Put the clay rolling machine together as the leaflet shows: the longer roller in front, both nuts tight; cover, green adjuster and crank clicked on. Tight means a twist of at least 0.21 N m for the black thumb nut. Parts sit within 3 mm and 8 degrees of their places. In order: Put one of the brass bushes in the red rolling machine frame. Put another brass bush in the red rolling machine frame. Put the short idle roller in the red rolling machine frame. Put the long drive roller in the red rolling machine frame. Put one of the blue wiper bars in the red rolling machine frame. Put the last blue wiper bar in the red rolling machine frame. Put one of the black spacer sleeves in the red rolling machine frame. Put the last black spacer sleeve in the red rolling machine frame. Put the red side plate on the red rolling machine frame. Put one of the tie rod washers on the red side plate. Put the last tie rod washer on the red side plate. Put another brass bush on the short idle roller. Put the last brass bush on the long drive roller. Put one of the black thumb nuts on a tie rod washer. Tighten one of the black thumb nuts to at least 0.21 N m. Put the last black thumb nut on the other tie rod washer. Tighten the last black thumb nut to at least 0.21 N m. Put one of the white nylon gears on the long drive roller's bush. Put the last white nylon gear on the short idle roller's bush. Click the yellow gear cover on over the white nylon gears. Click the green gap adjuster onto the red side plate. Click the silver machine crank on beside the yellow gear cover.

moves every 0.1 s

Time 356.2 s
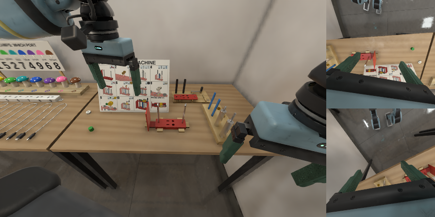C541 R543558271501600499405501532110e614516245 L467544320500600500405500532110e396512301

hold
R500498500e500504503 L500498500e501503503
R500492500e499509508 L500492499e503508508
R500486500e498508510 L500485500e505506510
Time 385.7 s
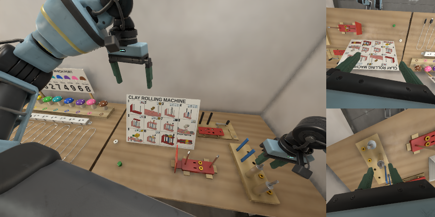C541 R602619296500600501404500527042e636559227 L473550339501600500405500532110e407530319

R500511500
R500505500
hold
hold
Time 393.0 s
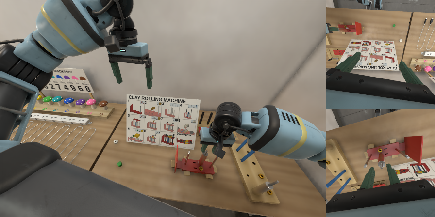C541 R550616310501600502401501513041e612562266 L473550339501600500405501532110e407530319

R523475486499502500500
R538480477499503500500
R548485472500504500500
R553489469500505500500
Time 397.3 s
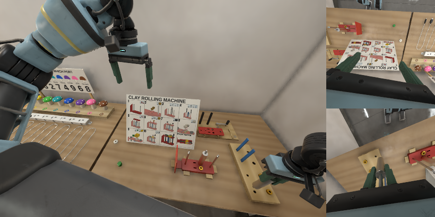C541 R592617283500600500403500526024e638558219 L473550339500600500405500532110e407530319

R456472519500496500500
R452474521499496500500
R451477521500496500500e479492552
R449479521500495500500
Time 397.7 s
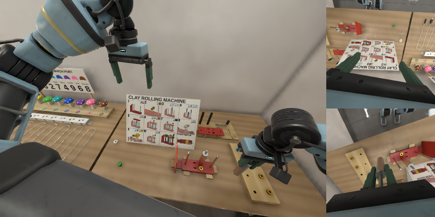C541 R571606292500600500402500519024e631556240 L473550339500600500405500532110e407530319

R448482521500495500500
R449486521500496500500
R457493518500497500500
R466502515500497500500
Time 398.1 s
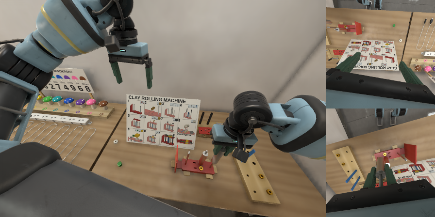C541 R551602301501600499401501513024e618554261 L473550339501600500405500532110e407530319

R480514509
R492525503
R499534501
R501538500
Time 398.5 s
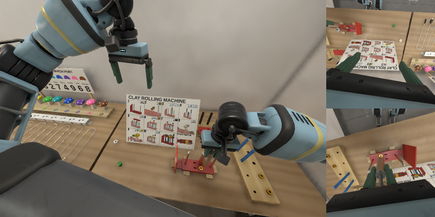C541 R547614303501600499401501512024e613559265 L473550339501600500405500532110e407530319

R501533500
R500525500
R500516500
R500510500
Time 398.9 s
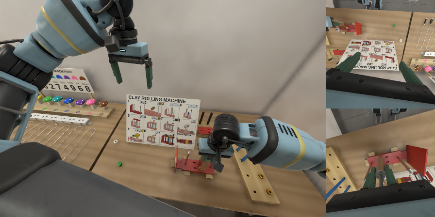C541 R547624302501600500401501512024e613566264 L473550339501600500405500532110e407530319

R500504500
R500501500
hold
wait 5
R500500502
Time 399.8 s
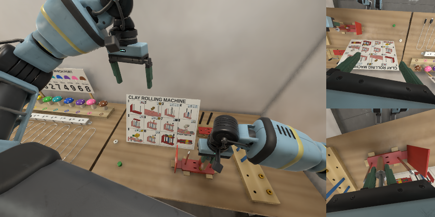C541 R547625303501600500401501512024e613566264 L473550339501600500405500532110e407530319

R501501503501500500500
R500502504
R500502503
R500503501
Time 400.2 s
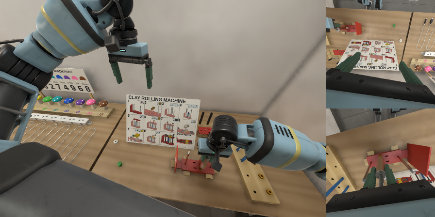C541 R547626304501600500401501512024e612567264 L473550339501600500405500532110e407530319

R500504500
R500504500
R500504500
R500505500
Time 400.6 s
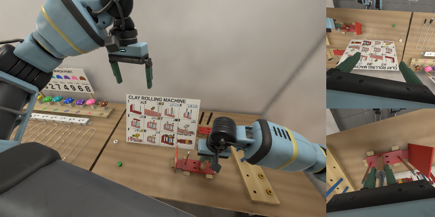C541 R547628304501600500401501512024e612568264 L473550339501600500405500532110e407530319

R500505500
R500504500
R500504500
R500505500
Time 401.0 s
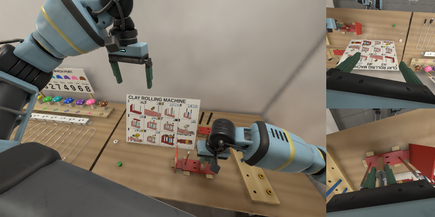C541 R547630304501600500401501512024e612569263 L473550339501600500405500532110e407530319

R500505500
R500505500
R500503500
hold
hold
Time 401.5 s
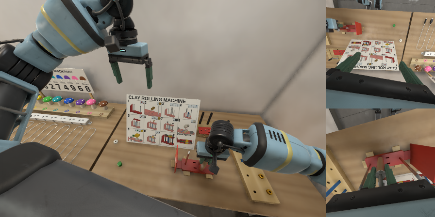C541 R547632304501600500401501512024e612570263 L473550339501600500405500532110e407530319

R500501500500500500510
hold
hold
hold
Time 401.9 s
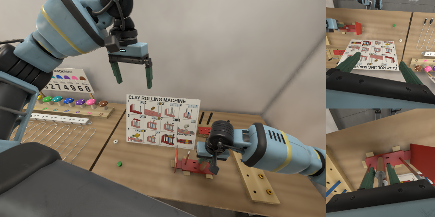C541 R547632304501600500401501512034e612570263 L473550339501600500405500532110e407530319

R500494500
R500484499
R500472500e503483502
R500463500e503478503
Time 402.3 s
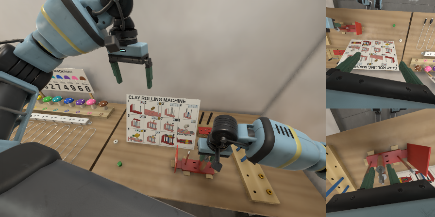C541 R547623304501600501401501512034e612566264 L473550339501600500405500532110e407530319

R501459500e503478502
R501462499e503481501
R511470502500500501496e507484496
R527482504
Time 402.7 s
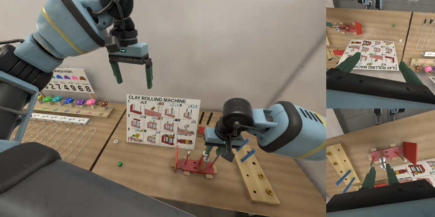C541 R551609305500600501401500512030e615557264 L473550339501600500405501532110e407530319

R543492507500499500500
R554500509
R560507510
R561511510
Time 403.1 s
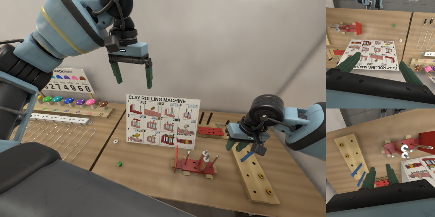C541 R575609308500600500401500511030e624556252 L473550339501600500405501532110e407530319

R560513510500499500500
R557514510
R549515508
R537514506
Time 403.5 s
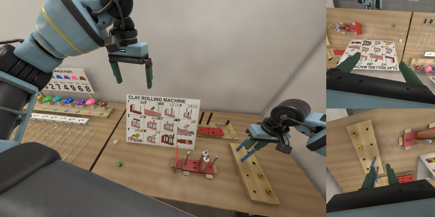C541 R598616312499600500401499510030e630558243 L473550339501600500405500532110e407530319

R524511504
R514509502
R506505501
R502502501
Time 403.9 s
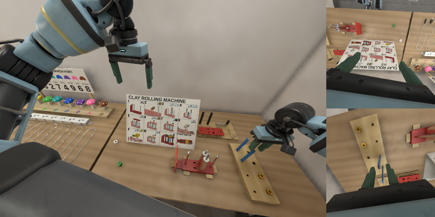C541 R603619313500600500401500510030e631560241 L473550339501600500405500532110e407530319

R500500501500500500500
R499500500
hold
hold
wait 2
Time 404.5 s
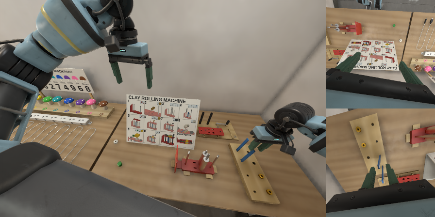C541 R603619313500600500401500510030e631560241 L473550339501600500405500532110e407530319

R501509500
R501517501
R501520501
R501517500
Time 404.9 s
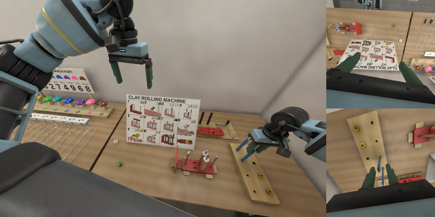C541 R604625313500600500401500510030e630562241 L473550339501600500405500532110e407530319

R500510500
hold
hold
R500500500500500500470
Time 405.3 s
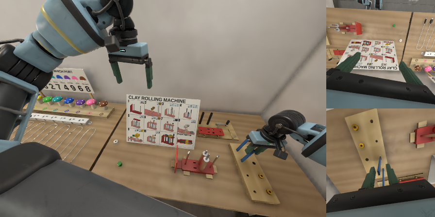C541 R604627313500600500401500510030e630563241 L473550339501600500405500532110e407530319

hold
hold
hold
hold
hold
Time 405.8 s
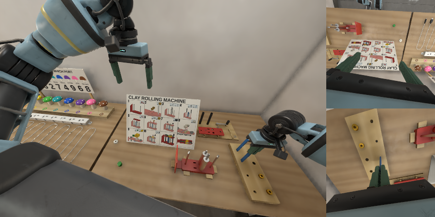C541 R604627313500600500401500510004e630563241 L473550339501600500405500532110e407530319

R500498500
R500490500e501492501
R500480500500501500500
R496473499500503500500
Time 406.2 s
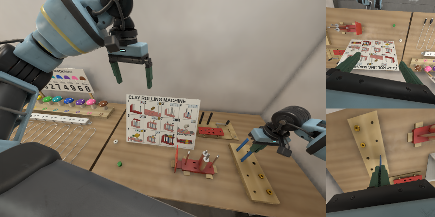C541 R603621313500600500401500512004e631560241 L473550339501600500405500532110e407530319

R489469499499508500500
R475464499499517500500
R462463499499526500500
R454463499499532500500
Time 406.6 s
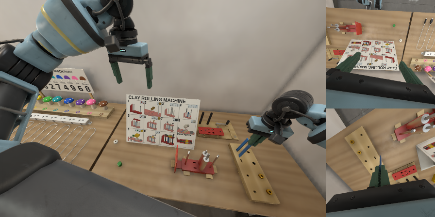C541 R591606313500600500409500541004e629555245 L473550339500600500405500532110e407530319

R450465499499535500500
R448468499499537500500
R447470498500539500500
R445473498500540500500e476483529
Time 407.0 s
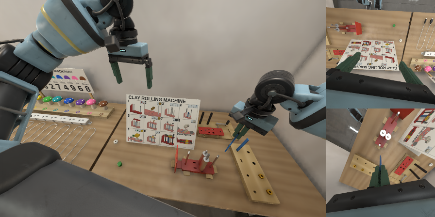C541 R568592312501600500446501584004e621550256 L473550339500600500405500532110e407530319

R444478499499540500500e472483530
R444486499499540500500
R447496499500539500500
R460514499500529500500
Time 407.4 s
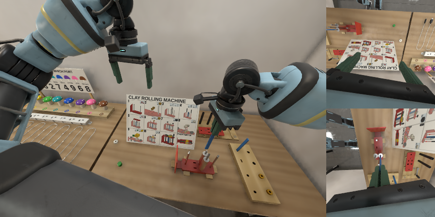C541 R544587312502600498501502600004e608544269 L473550339501600500405500532110e407530319

R474530499500519500500
R489539500501509500500
R498542500
R500543500
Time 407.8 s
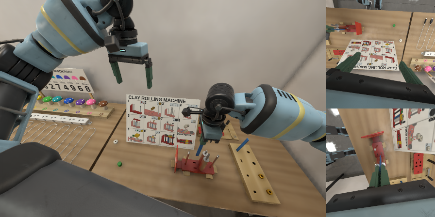C541 R540605312502600499512501599004e604552273 L473550339501600500405500532110e407530319

R500542501500500500500
R500536501
R500528500
R500519500
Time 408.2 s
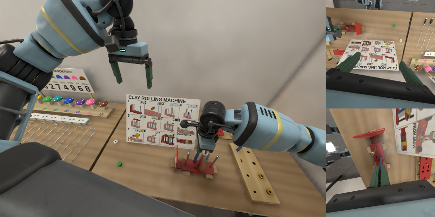C541 R539619312502600499513501599004e604560272 L473550339501600500405500532110e407530319

R500511500
R500505500
hold
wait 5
R501500500
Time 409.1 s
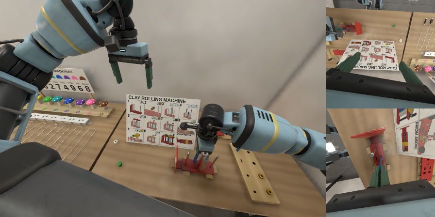C541 R539621312502600499512501599004e604562272 L473550339501600500405500532110e407530319

R503501500
R503502500500501501500
R503502501
R503502501
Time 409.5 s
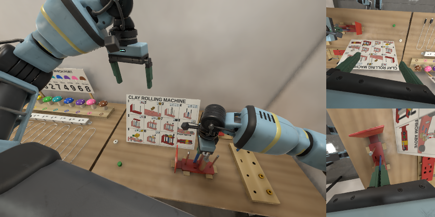C541 R541622312501600499513501599004e605562271 L473550339501600500405500532110e407530319

R501504500
R500505500
R500505500
R500505500
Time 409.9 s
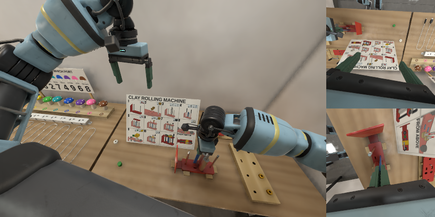C541 R541624312501600499513501599004e605563271 L473550339501600500405500532110e407530319

R500506500
R500506500
R500505500
R500505500
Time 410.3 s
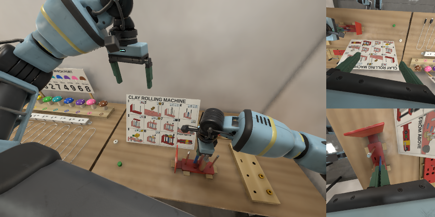C541 R541627312501600499513501599004e605565271 L473550339501600500405500532110e407530319

R500505500
R500504500
hold
hold
R500500500
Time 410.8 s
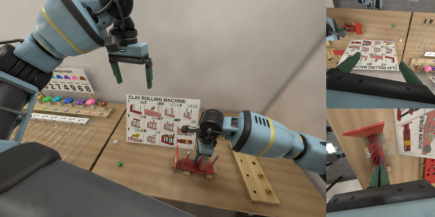C541 R541627312501600499513501599004e604565271 L473550339501600500405500532110e407530319

hold
hold
hold
R500500500500500500510
hold
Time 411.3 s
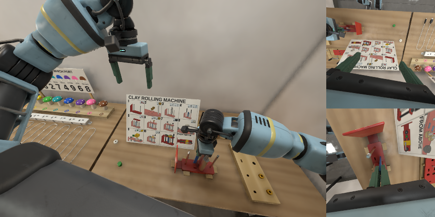C541 R541627312501600499513501599012e604565271 L473550339501600500405500532110e407530319

hold
hold
hold
hold
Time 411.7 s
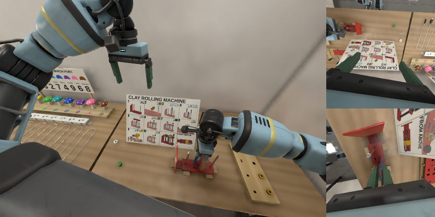C541 R541627312501600499513501599014e604565271 L473550339501600500405500532110e407530319

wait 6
R500501499
R500502499
R500502499
R500501498
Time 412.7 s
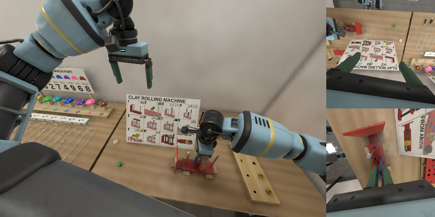C541 R541628312501600499513501599014e605565270 L473550339501600500405500532110e407530319

hold
hold
R500500501
R500500502
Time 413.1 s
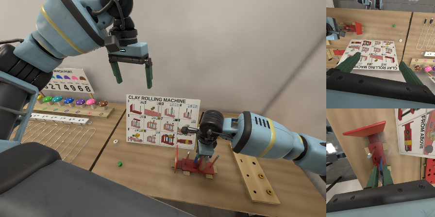C541 R541628311501600499513501599014e605566270 L473550339501600500405500532110e407530319

R500500502
hold
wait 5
R500500500500500500503
hold
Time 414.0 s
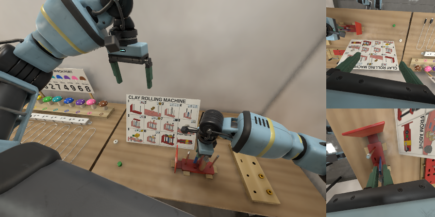C541 R541628312501600499513501599015e604566271 L473550339501600500405500532110e407530319

R500495500
R500486500
R502476500500499500513
R505466501500497500500
